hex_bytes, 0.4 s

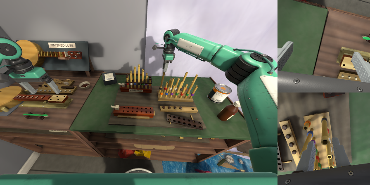R 188 353 607, 0 100 0, 4 0 100, 32. L -468 323 340, 0 100 0, -100 0 -1, 110. Base. Camera 1524, 0 70 72, 100 0 0

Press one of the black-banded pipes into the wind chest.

7E5813930800800800B677FF804802800800800000800800800
